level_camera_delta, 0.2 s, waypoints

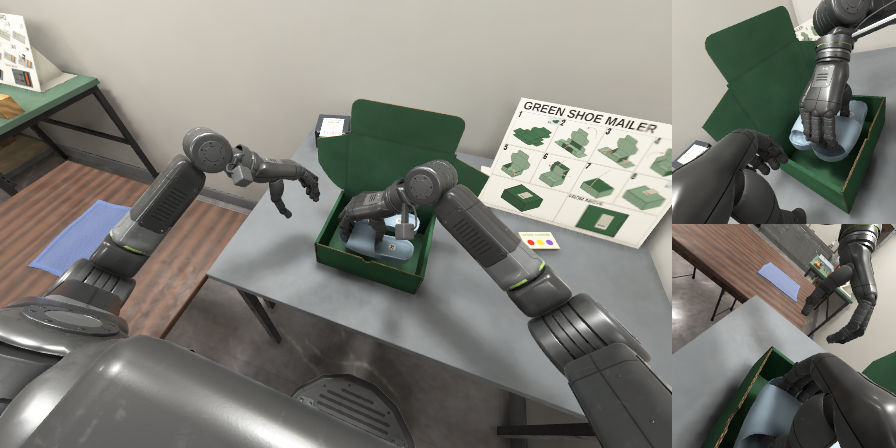R 54 516 366, -2 100 1, -93 -2 35, 49, tips 14 11 124, 21 75 126, 4 74 125, -13 76 122, -28 88 110. L -83 457 413, 26 96 -13, -80 14 -58, 57, tips 15 -11 124, 21 -83 125, 4 -83 125, -13 -83 122, -28 -85 109. Base. Head 20 51. Camera 625, -1 79 61, 100 1 0

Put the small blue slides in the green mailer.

R498533501500500501485t499521498i499486497m500492498r500496499l500501500 L500500500500500500501t500499500i500500500m500500500r500499499l500499501 E501499
